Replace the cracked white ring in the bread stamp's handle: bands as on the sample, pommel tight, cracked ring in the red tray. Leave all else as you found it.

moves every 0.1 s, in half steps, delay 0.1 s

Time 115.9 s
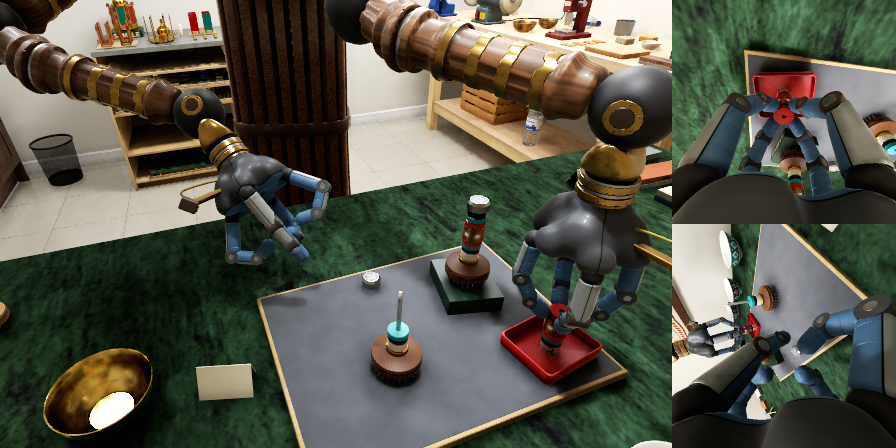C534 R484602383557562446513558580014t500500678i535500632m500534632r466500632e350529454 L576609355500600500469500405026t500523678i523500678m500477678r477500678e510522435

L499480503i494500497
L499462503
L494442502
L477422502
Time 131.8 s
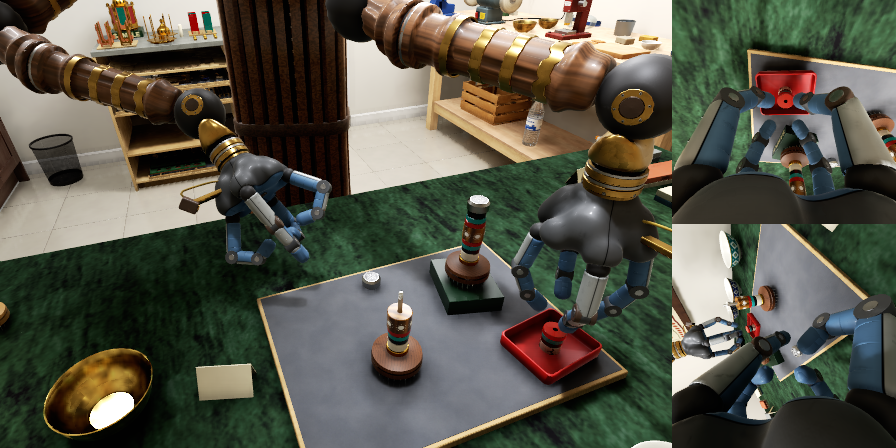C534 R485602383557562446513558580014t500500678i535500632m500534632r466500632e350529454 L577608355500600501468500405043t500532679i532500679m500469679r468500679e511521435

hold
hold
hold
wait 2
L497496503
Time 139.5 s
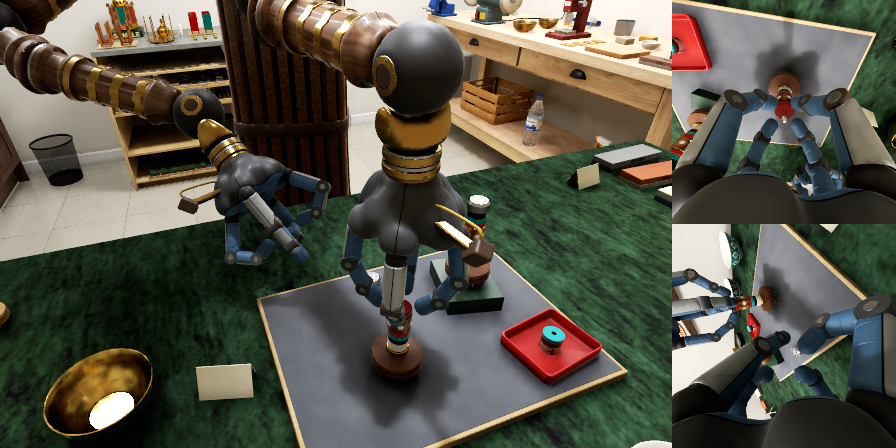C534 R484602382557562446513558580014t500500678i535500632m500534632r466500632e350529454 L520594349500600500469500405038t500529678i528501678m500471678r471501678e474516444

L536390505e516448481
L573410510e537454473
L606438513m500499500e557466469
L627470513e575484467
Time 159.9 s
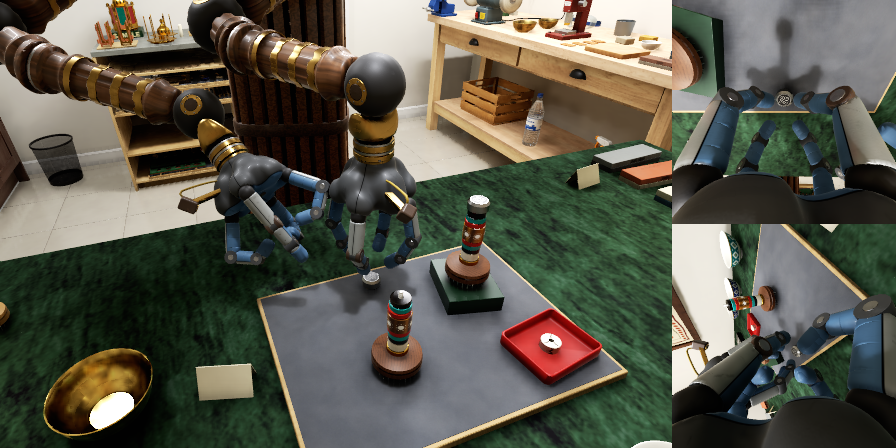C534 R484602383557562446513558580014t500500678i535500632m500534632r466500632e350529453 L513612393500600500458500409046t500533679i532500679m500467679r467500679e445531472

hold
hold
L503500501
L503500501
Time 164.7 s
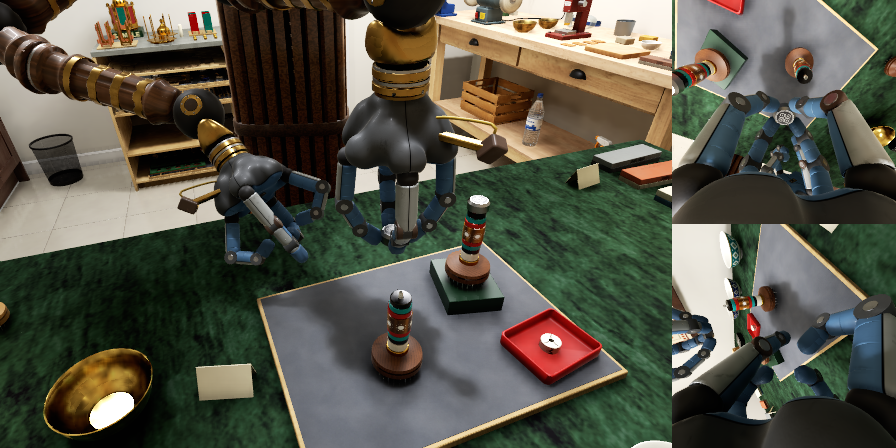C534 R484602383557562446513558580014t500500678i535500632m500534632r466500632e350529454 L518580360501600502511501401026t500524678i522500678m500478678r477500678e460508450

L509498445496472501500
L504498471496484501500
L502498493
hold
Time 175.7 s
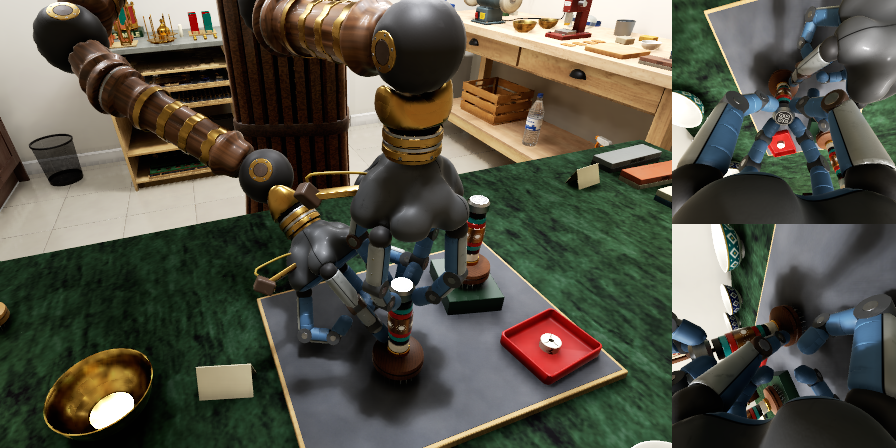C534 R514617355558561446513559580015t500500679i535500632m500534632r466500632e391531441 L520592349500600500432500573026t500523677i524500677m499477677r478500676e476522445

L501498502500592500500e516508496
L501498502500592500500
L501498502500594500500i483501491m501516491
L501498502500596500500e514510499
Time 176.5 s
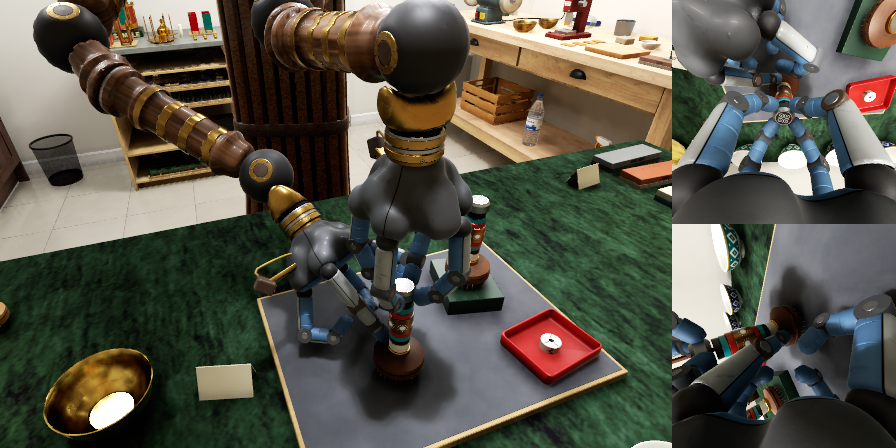C534 R514617355558561446513559580015t500500679i535500632m500534632r466500632e391531441 L520592349500600500558500581026t500523677i524500677m499477677r478500677e480528446

Rt500501499 L499498503500598500500
L500498504500598500500e517512500
L499498503500596500500
Rt500502499 L499498503500596500500i483502491m502516491r516499491
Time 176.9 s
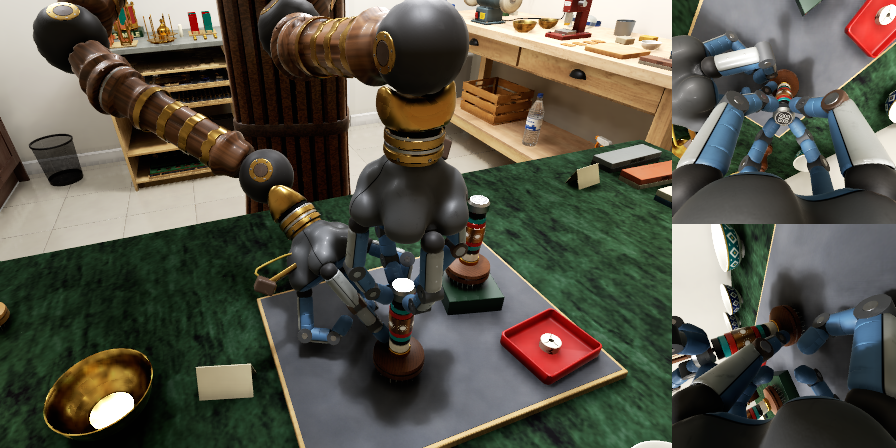C534 R514617355558561446513559580015t500499679i535500632m500534632r466500632e391531441 L520592349500600500598500519026t500524677i524500677m499477677r478501677e482532446

L501498502498596501500t500491496i484502492m502515492r515499492e518512497
L501498502498596501500t500495498i492501496m501507496r507500496
Rt500503498 L500498504500596500500t500500499i500499500m499500500r500501500
R499506503 L499498503500580500500t500501500i501499500m499499500r499500500e518508497
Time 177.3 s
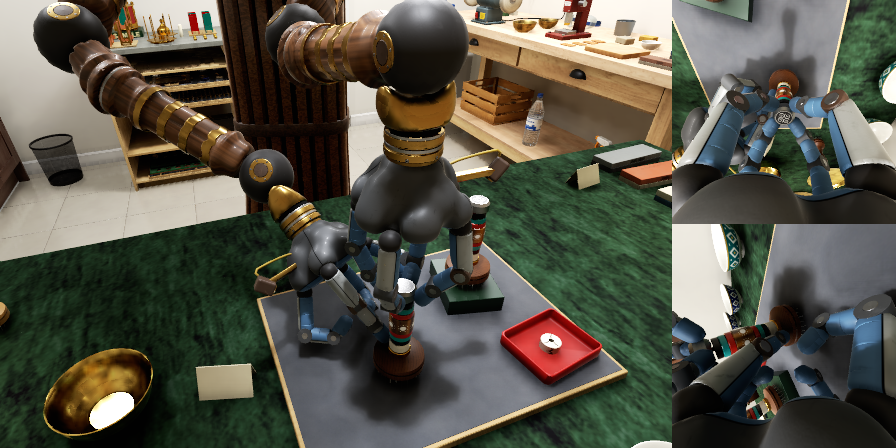C534 R514617355558561446513559580015t500499679i535500632m500534632r466500632e391531441 L520592349500600500585500447027t500524677i524501677m500477677r478500677e485536447

R499500503 L501498502500542500500t500501500i501500500m500498500r499500500
R497494503t500504498 L501498502500512500500t500502500i502500500m501498500r498499500
Lt500503500i503500500m501497500r497499500
Rt500501500
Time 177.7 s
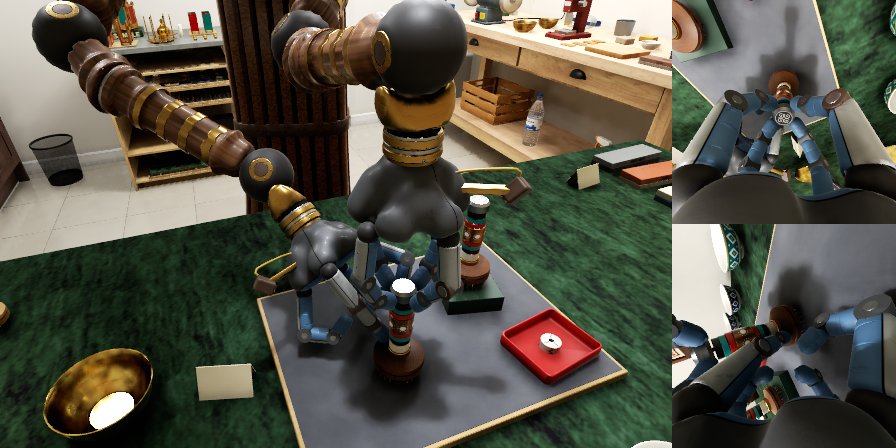C534 R514617355557561446513559580013t500502678i535500632m500534632r466500632e391530441 L520592349500600500559500420032t500527677i527500678m499475677r475501677e486538447

Rt500498501 Li502500500m500497500r497500500
L500498504t500502501i503500501m500496501r496500501
Rt500498501 L500498504500484500500t500503501i503500501m500496501r496500501
R501498502 L499498503500444500500t500503501i503500501m500496501r496500501
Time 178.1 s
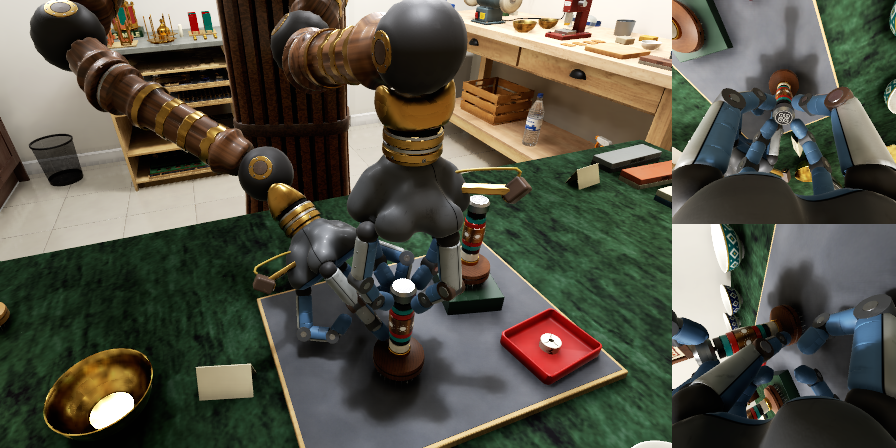C534 R514617355557562446513558580014t500501678i535500632m500534632r466500632e391530441 L520592349500600500560500420038t500529678i529500678m500471677r472500677e486538447

R503498501 L501498502500414500500e494474490
L501498502498404501500t500501501m500498501r498500501
L499496503498402501500
L500498504500402500500t500501500i501500500
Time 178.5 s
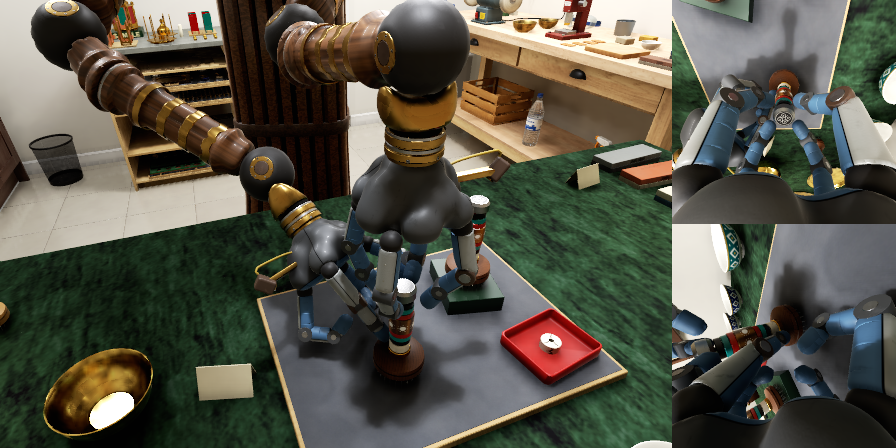C534 R514616355557562446513558580015t500500679i535500632m500534632r466500632e391530441 L520592349500600500594500465044t500532679i532500679m500468678r468500678e484535447

L499498503502402499500e498472488
R499500503 L499498503502404499500
L499496503500406500500
L501498504500406500500e499478492
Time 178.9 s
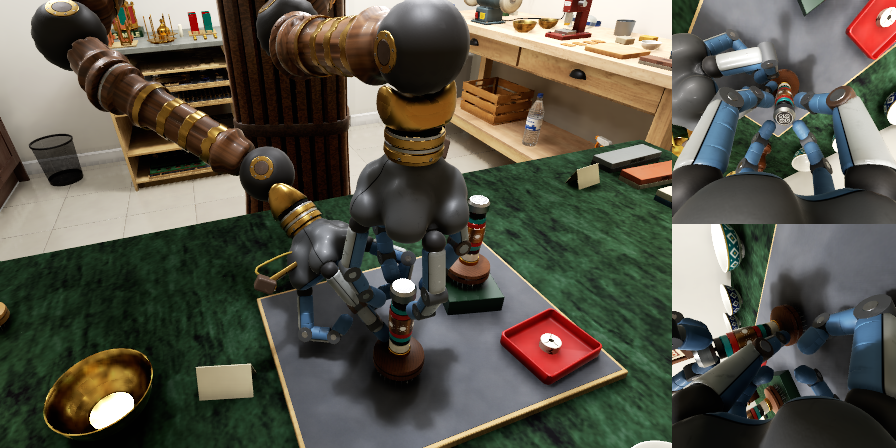C534 R514617355557562446513558580015t500500679i535500632m500534632r466500632e391530441 L520592349500600500592500539046t500533679i532500679m500467679r467500679e481531446

L501496502500406500500
L499496503500406500500e498472490
L499498503500406500500
L499498503500406500500e501476491
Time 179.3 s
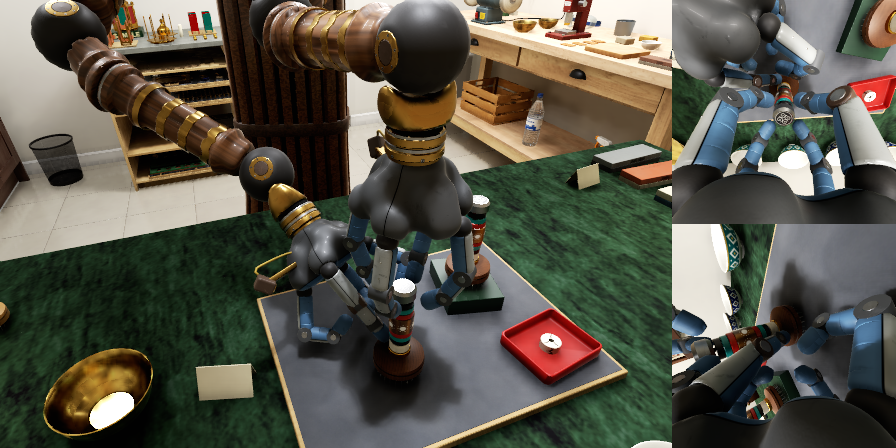C534 R514617355557562446513558580015t500500679i535500632m500534632r466500632e391530441 L520592349500600500542500591046t500533679i532500679m500467679r467500679e478526446

L501498502500408500500
L499496503500408500500
L501498504500406500500e505484492
L501498502500406500500
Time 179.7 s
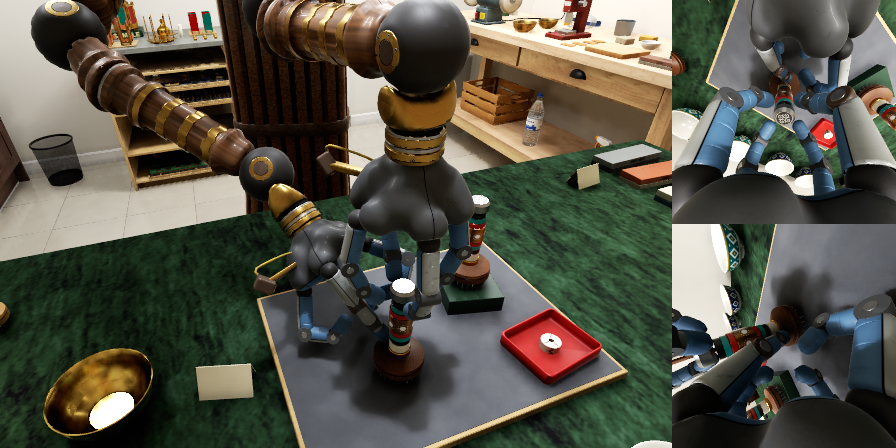C534 R514617355557562446513558580015t500500679i535500632m500534632r466500632e391530441 L520592349500600500463500593046t500533679i532500679m500467679r467500679e476521445

L500498504500406500500
L500498504500406500500e506488493
L501498502500406500500
R501504502 L501496502500408500500e509484490
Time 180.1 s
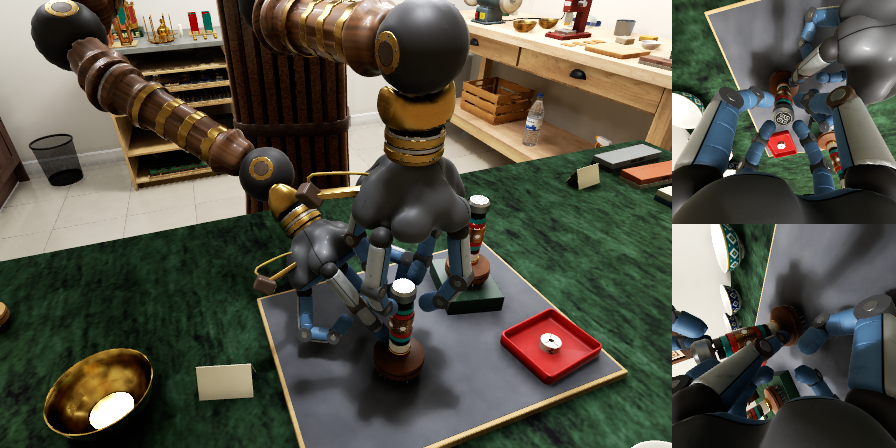C534 R514617355557562446513558580015t500500679i535500632m500534632r466500632e391530441 L520592349500600500414500552046t500533679i532500679m500467679r467500679e475519445

R501510502 L500498504500408500500
R501510502 L499498503500406500500t500494500i495500500m500506500r506500500e505476492
L501500502500406500500t500489500i489500500m500511500r511500500
R501510502 L500498500500422500500t500497499i495500498m500505498r505500498
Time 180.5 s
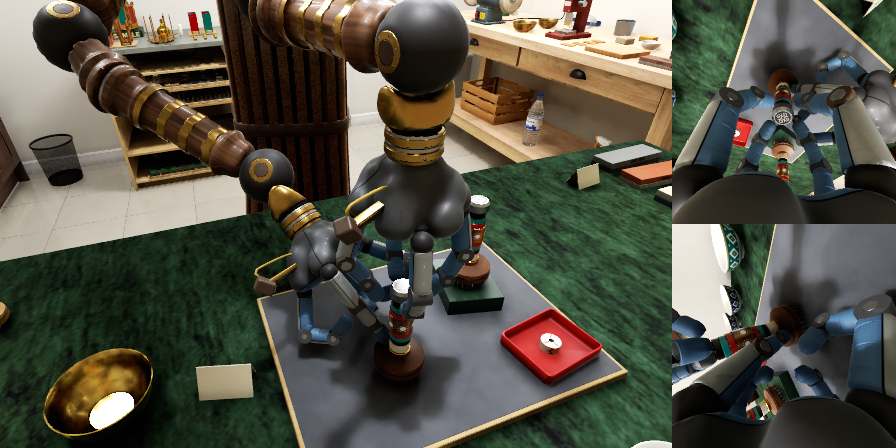C534 R514617355558561446513559580015t500500679i535500632m500534632r466500632e392531441 L520592349500600500402500482044t500531679i532500679m500468679r468500679e474515444

L501500502500458500500t500499500i499500500m500501500r501500500
Li500499500m501500500r503500500
Rt500501499 Lt500494498i491499497m500508497r508500497
Lt500488495i483500492m500517492r516500492
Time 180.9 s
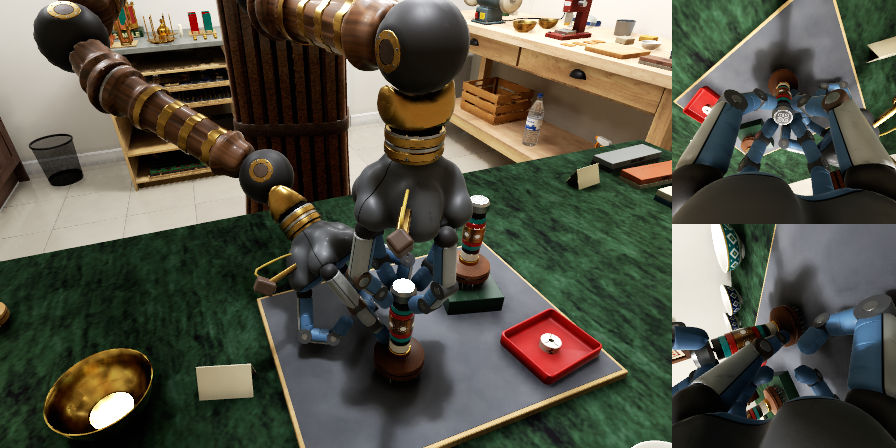C534 R514617355558561446513559580015t500499679i535500632m500534632r466500632e392531441 L520592349500600500415500447034t500527679i527500679m500473679r474500679e474514443

Lt500487494i481500491m500518491r517500491
L501498502500516500500t500491496i485500493m500513494r512499494
L501498502500552500500
L503498503500582500500
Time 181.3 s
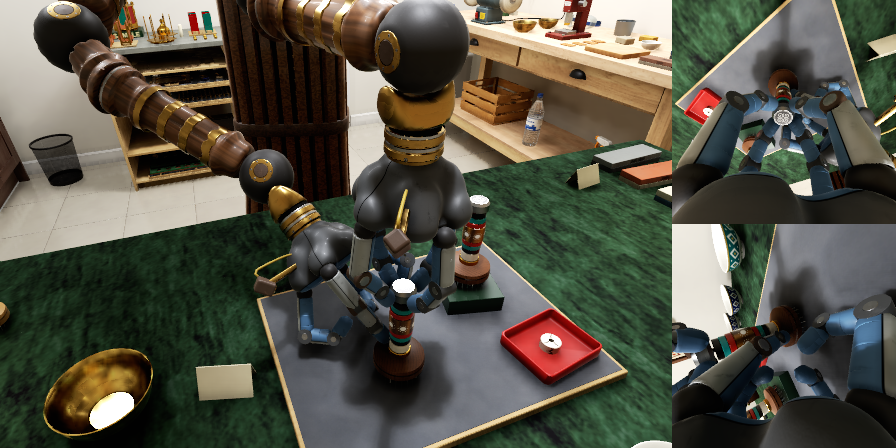C534 R514617354558561446513559580015t500499679i535500632m500534632r466500632e392531441 L520592349500600500412500452027t500523678i525500678m499477678r478501677e474515444

L503498503500594500500t500490495i483501491m501516492r514499492
Rt500502499 L503500501500594500500t500488493i480501489m501518490r517499490
L503500501500594500500t500487493i479501489m502520489r518499490e516510496
L503498503500594500500
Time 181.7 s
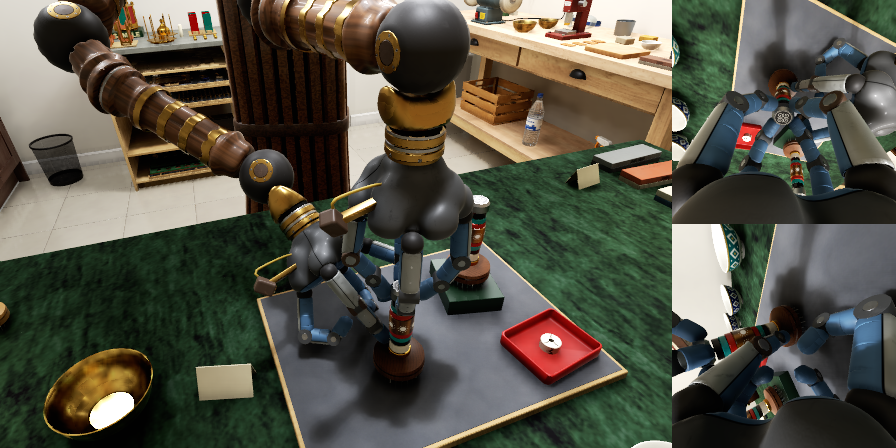C534 R514617354558561446513559580015t500499679i535500632m500534632r466500632e392531441 L520592349500600500402500518027t500523678i525500678m499477678r478501677e475518444

L503500501500594500500
L503500501500594500500e516510496
L503500501500594500500
Rt500503499 L502500499500594500500
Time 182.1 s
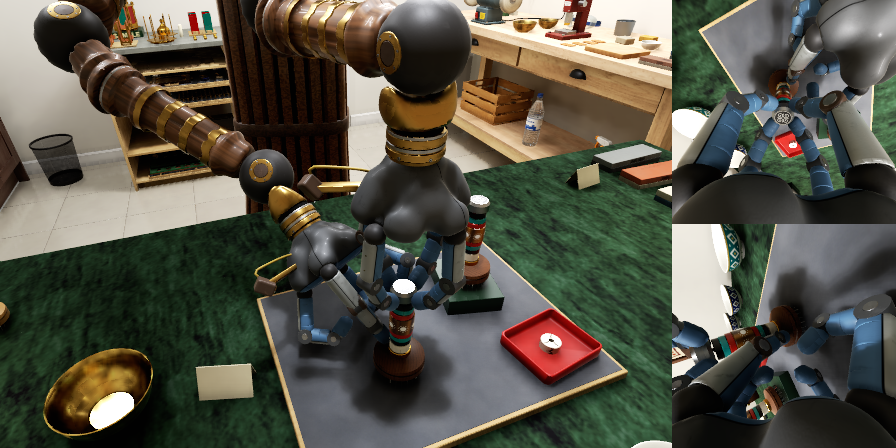C534 R514617354558561446513559580015t500499679i535500632m500534632r466500632e392531441 L521592349500600500439500579027t500523678i525500678m500477678r478501677e476521444

L502498499500594500500e518508495
L500498500500594500500
L500500500500594500500
Rt500501499 L500500500500594500500e516510498
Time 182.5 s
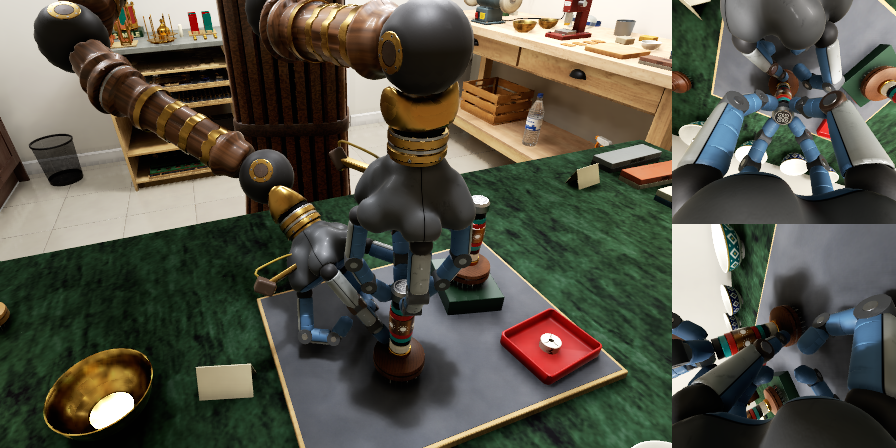C534 R514617354558561446513559580015t500500679i535500632m500534632r466500632e392531441 L521592349500600500507500600027t500523678i525500678m500477678r478500677e478524445

L501498502500594500500
L500498500498592501500
Rt500502499 L500500500498592501500e514512499
L501498502500594500500
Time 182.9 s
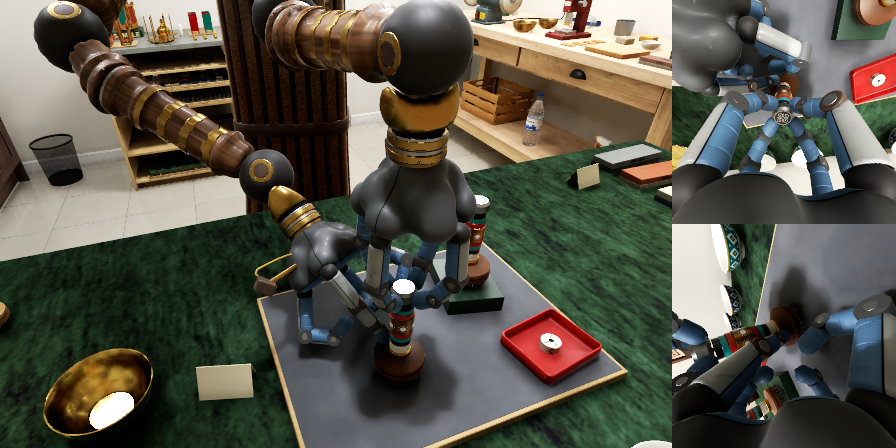C534 R514617354558561446513559580015t500499679i535500632m500534632r466500632e392531441 L521592348499600500578500563027t500523678i525500678m500477678r479500677e481528445

Rt500503498 L499498503499594498500i479500488r517499491
L498500501497594499500e514512499
L499498503500596500500
L499498503500596500500
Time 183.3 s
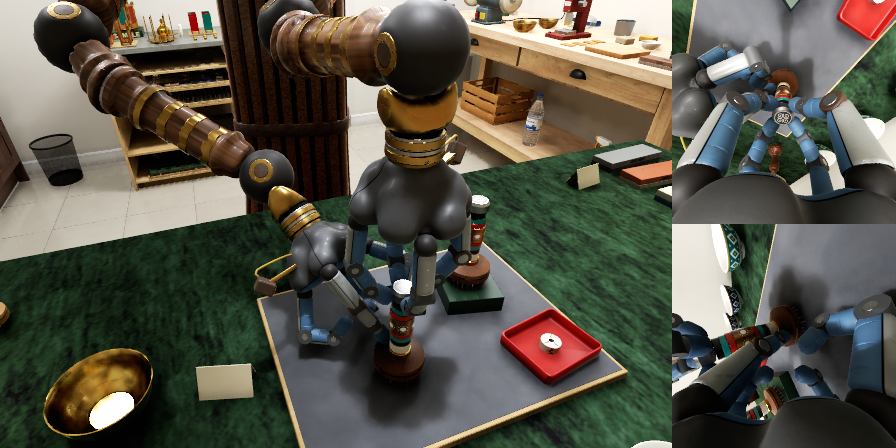C534 R514617354558561446513559580015t500499679i535500632m500534632r466500632e392531441 L520592348500600500600500504027t500523678i525500678m500477678r478500677e482531446

L501498502500596500500t500493496i488500494m501511494r510499495
L499498503500598500500t500499500i499500500m500501500r501500500
R500508504t500504498 L499498503498586501500t500501500i501500500m500499500r499500500
R500500504 L500498504499548503500t500501500i501500500m500499500r499500500
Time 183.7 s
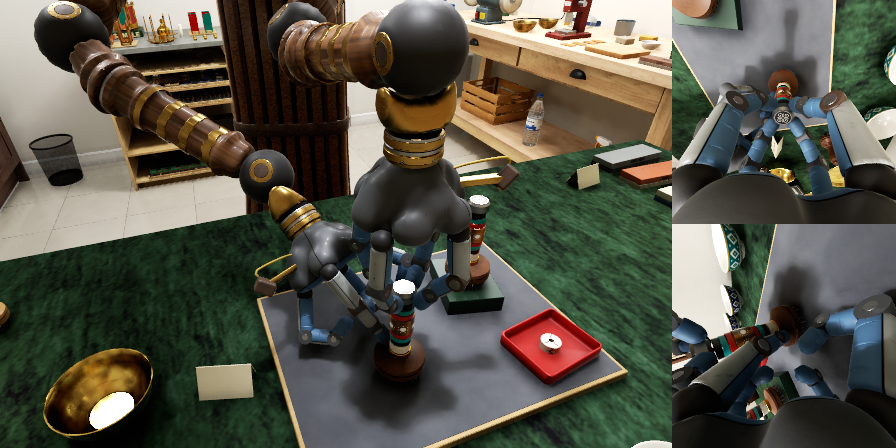C534 R514617354558561446513559580015t500499679i535500632m500534632r466500632e392531441 L520592348500600500575500434028t500524678i526500678m500476678r478500678e486535446

R500496504 Lt500502499i501500499m501498499r498500499
R500494504 L501500502500500500500t500502499i502500499m501498499r498500499
Lt500506500i506500500m501494500r493499500
Rt500498501 Lt500506501m500494501r493499501
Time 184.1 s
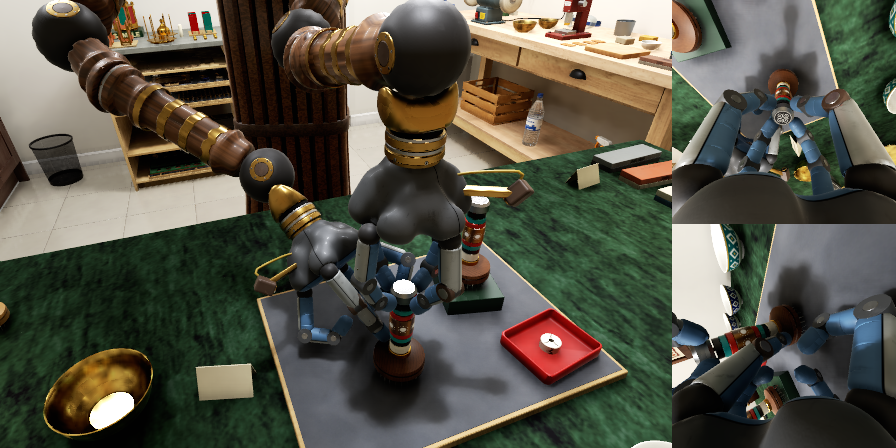C534 R514617355557561446513558580012t500503677i535500632m500534632r466500632e391530441 L520592348500600500560500420033t500526678i528500678m500474677r475501677e487537447

L500498504i503500501
Rt500498501 Lr497500501
Rt500499501 Lr498500501
L499498503500470500500
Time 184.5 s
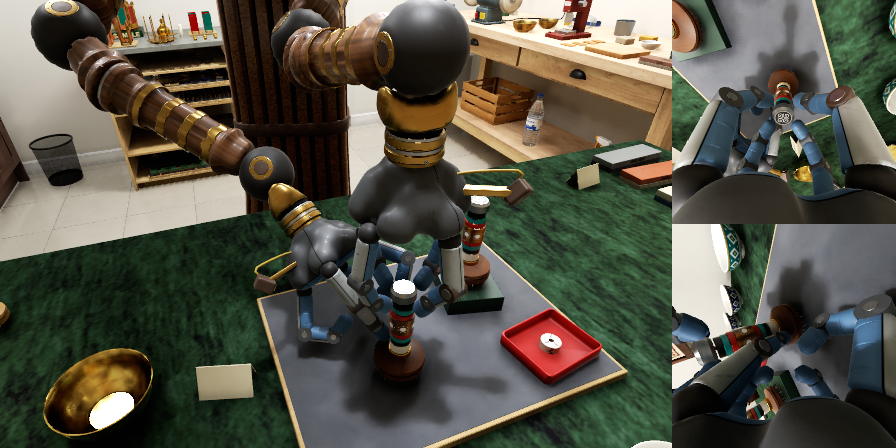C534 R514616355557562446513558580014t500501678i535500632m500534632r466500632e391530441 L520592348500600500560500420044t500532678i533500679m500468678r469500678e487537447

R500498500 L500498504500428500500t500501500
L500498504500406500500
L499496503500404500500
L499496503500406500500
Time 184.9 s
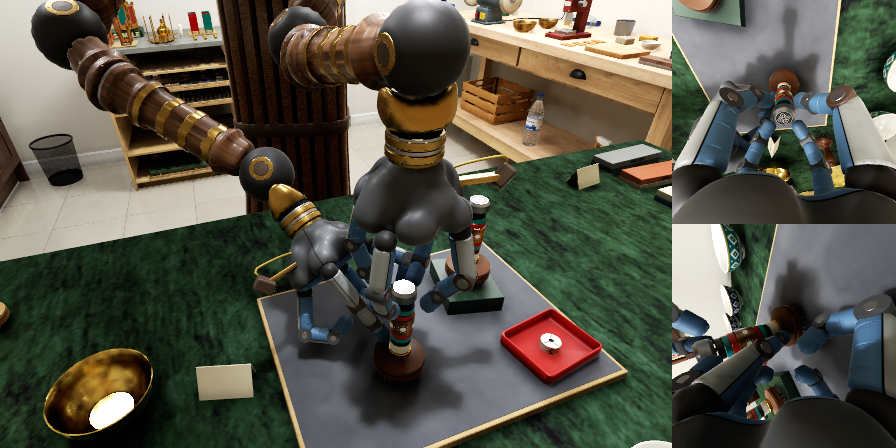C534 R514616354557562446513558580014t500500679i535500632m500534632r466500632e392529441 L520592348500600500589500455045t500533678i532500679m500468678r468500679e485536447

L499498503500406500500e494476490
L501498504500406500500
L501496504500406500500e483452485
L501498504502404499500e485446484
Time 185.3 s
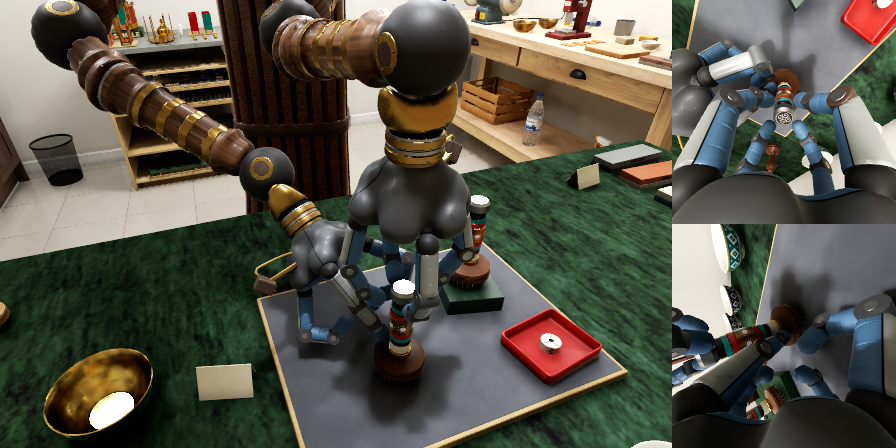C534 R514616354557562446513558580014t500500679i535500632m500534632r466500632e392530441 L520592348499600499596501527045t500533679i532500679m500468678r468500679e482532446

L494496502502406499500
L499498503499406498500
L501496502500406500500e503480492
L500496504500406500500
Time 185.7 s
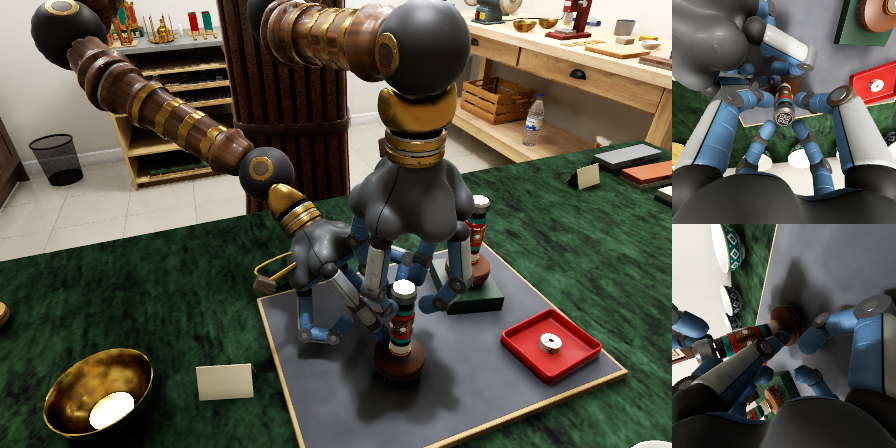C534 R514616354557562446513558580014t500500679i535500632m500534632r466500632e392529441 L520592348500600500553500585045t500533679i532500679m500468678r468500679e478525445

L499496503500406500500
L499500503500406500500e507484491
L501498502500404500500
L499498503500404500500
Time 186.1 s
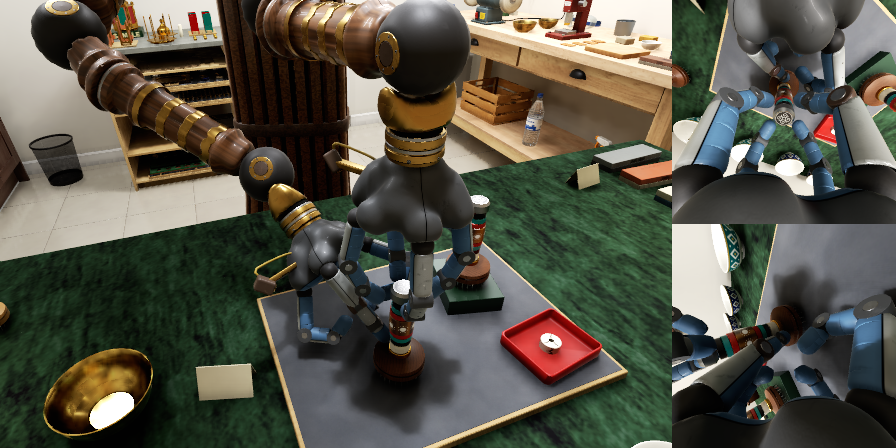C534 R514616354557562446513558580014t500500679i535500632m500534632r466500632e392529441 L520592349500600500483500598045t500533679i532500679m500468678r468500679e476521445

L501498504500406500500e507484491
L501498504500406500500
R501502502 L499496503500406500500
R501510502 L500498504500406500500e510488492
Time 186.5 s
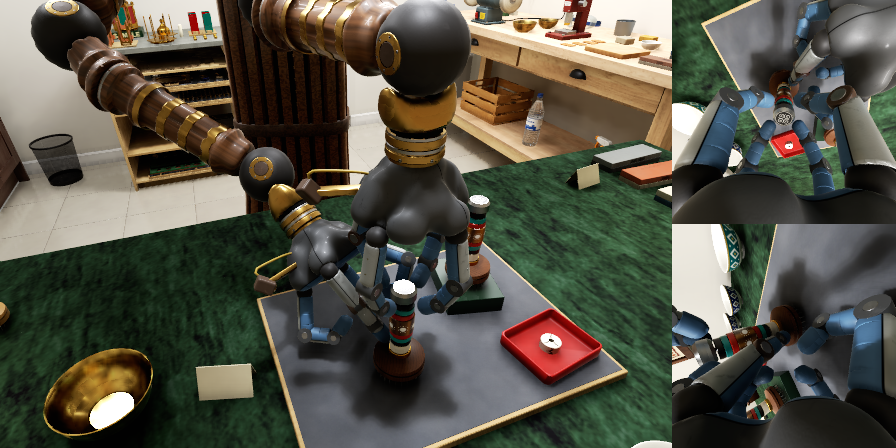C534 R514616354557562446513558580014t500500679i535500632m500534632r466500632e392530441 L520592349500600500421500561045t500533679i532500679m500468678r468500679e475518444

R501512504 L501498502500406500500t500497500i496500500m500503500r504500500e509478490
Rt500499500 L501498502500408500500t500491500i491500500m500508500r509500500e506478493
R501510502 L501498502500410500500t500499500i498500499m500501500r502500499
Rt500501499 L500500500500438500500t500495498i491500496m500508497r509500496
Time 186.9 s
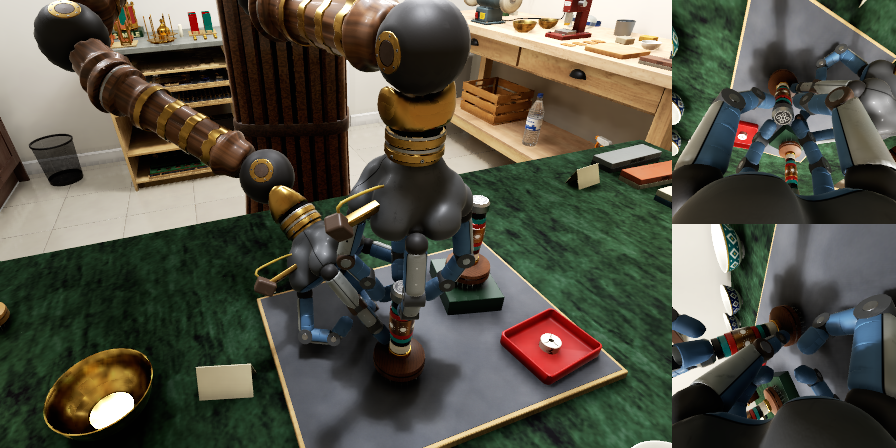C534 R514617354558561446513559580016t500499680i535500632m500534632r466500632e392531441 L520592349500600500400500493039t500529679i529500679m500471679r471500679e475514443

L501500502500476500500t500490495i484500492m500516492r516500492
Rt500502499 Lt500485493i478500490m500522490r521500490
L501498502500500500500t500489495i481500491m500517492r517500492
Lt500494497i487499494m500511495r511500495
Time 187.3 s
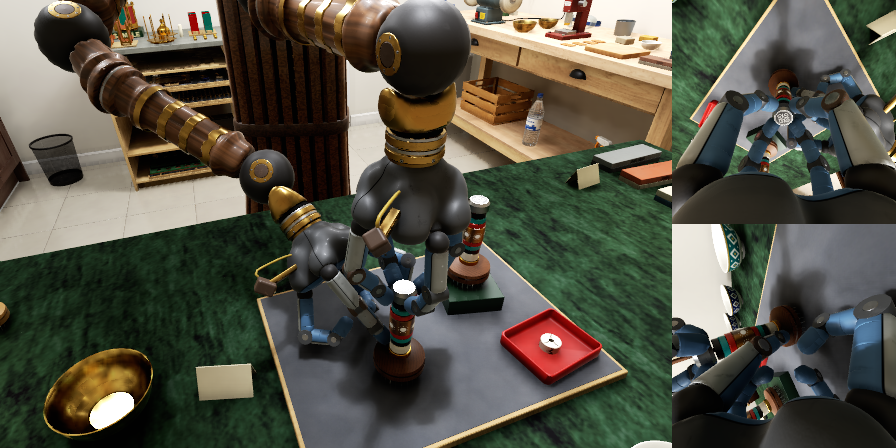C534 R514617354558561446513559580016t500499679i535500632m500534632r466500632e392531441 L520592349500600500406500465026t500523676i524500677m500477677r478500676e475514443

Rt500502499 Li487499493
L501498502500530500500i486499493r512499494
L501498502500570500500t500493497m500512494
L501498502500590500500t500491496i483500491m501514492r515499492
Rt500503499 L501500502500594500500t500490495i481500490m501516491r517499491
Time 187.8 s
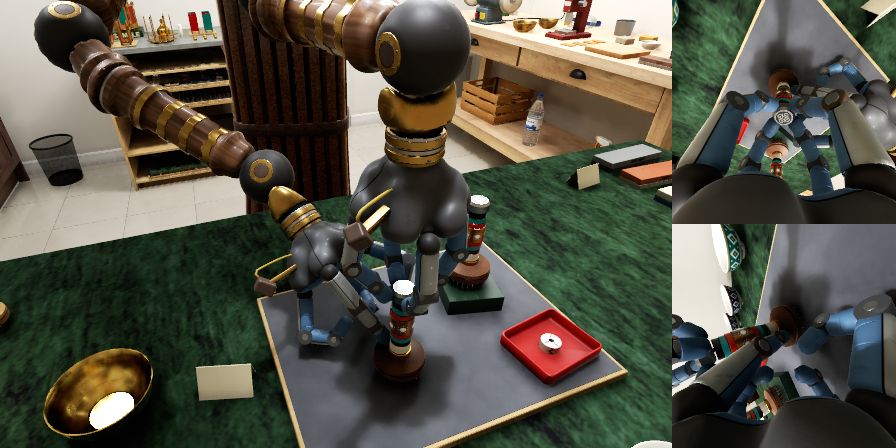C534 R514617354558561446513559580015t500499679i535500632m500534632r466500632e392531441 L520592349500600500400500490027t500524677i524500677m499477677r478501677e475515443

L501500502498594501500i480500489m501517490r518499490
L501500502500594500500e512508498
Rt500501499 L501500502500596500500t500490495m501517491
Rt500503498 L501500502500596500500
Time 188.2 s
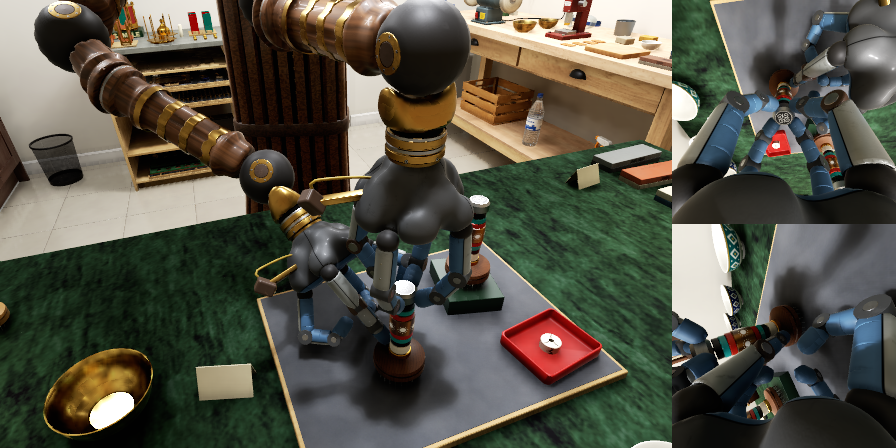C534 R514617354558561446513559580015t500500679i535500632m500534632r466500632e392531441 L520592349500600500419500559026t500523677i524500677m500477677r478500676e476518444

Rt500502498 L501500502500594500500e516510496
L501500502500594500500
Rt500503498 L501500502500594500500
L501500502500594500500e516510496
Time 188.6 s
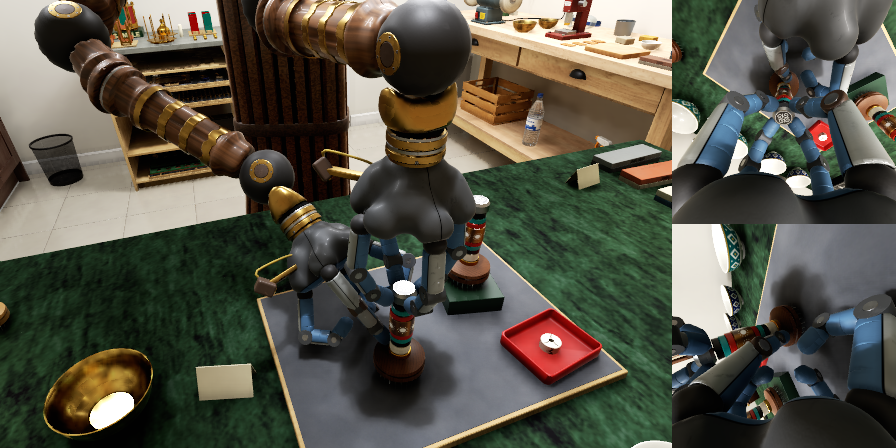C534 R514617354558561446513559580016t500499679i535500632m500534632r466500632e392531441 L520592348500600500480500598026t500523677i524500677m500477677r478500676e477521444

L501500502500596500500
Rt500504498 L501500502500596500500
L501500502500594500500e516510496
L501500502500594500500
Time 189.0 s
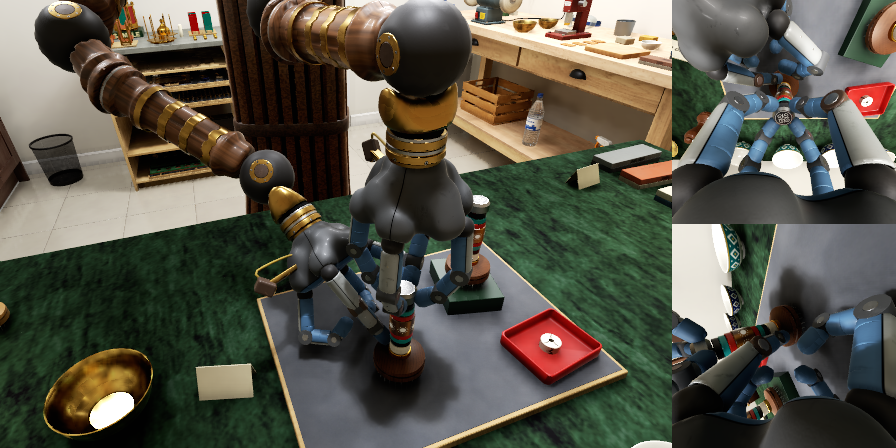C534 R514617354558561446513559580016t500499679i535500632m500534632r466500632e392531441 L520592348500600500552500586026t500523677i524500677m500477677r478500676e479525445

Rt500504498 L499500503500594500500
L499500503500594500500e516510498
L499500503500594500500
L499500503500594500500
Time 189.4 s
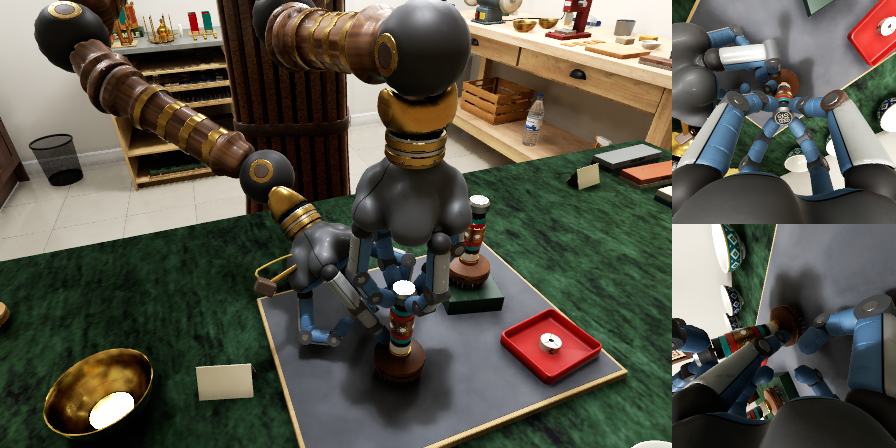C534 R514617354558561446513559580015t500499679i535500632m500534632r466500632e392531441 L520592348500600500596500529026t500523677i524500677m500477677r478500676e480527445

L499498503500596500500e516512498
Rt500504497 L499498503500596500500t500493497i486500493m501512494r513499494
L499500503498594501500t500498499i496500498m500504498r504500498
Rt500505497 L501500502498592501500t500501500i501500500m500499500r499500500e516512498
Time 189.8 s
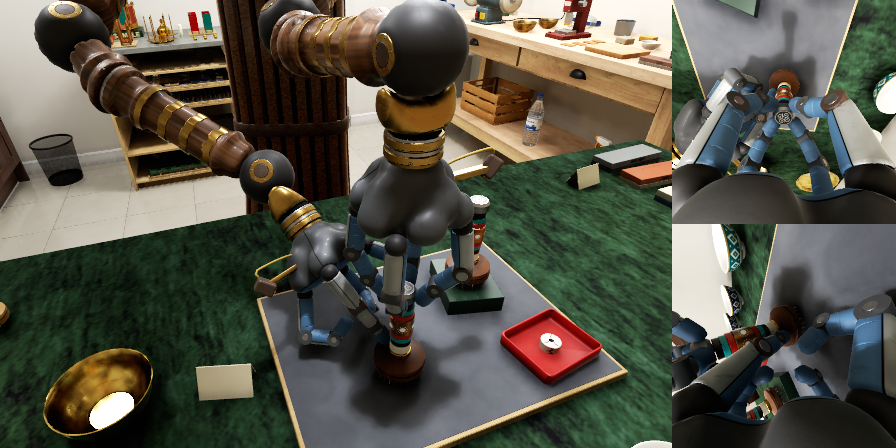C534 R514617354558561445513559580015t500499679i535500632m500534632r466500632e392531441 L520592348500600500590500457027t500524677i524500677m500477677r478501677e483531446

R500504504 L501500504500566500500i501500500m500498500r499500500
R500498504t500506497 Lt500502500i501500500m500498500r498500500
R500494504 L499500503500504500500t500502500i502500500m500498500r498499500
L499498503t500504500i504500500m500496500r496499500
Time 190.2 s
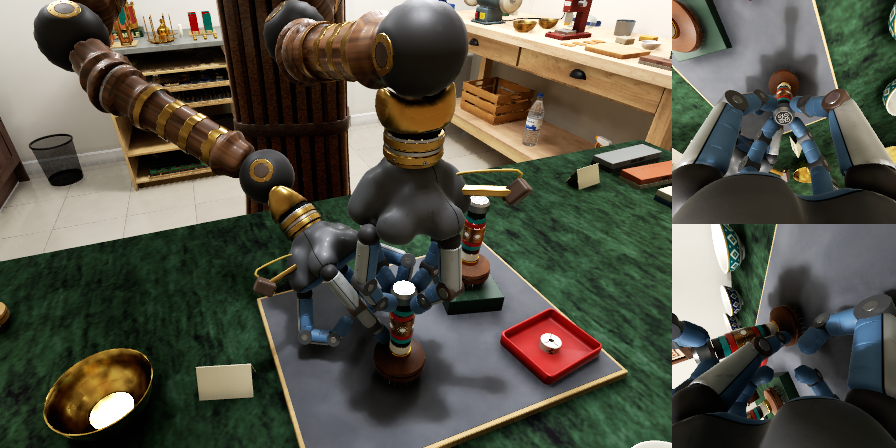C534 R514617354557561446513559580013t500502677i535500632m500534632r466500632e392530441 L520592348500600500560500420031t500526677i526500678m499475677r476501677e484534446

Rt500498501 Lt500502500m500497500r497500500
Rt500496503 Lt500502500i503500500m500497500r497500500
Rt500496502 L500498504500498500500t500502501i503500501m501497501r496500501
Rt500498501 L501498502500470500500t500503501m501497501
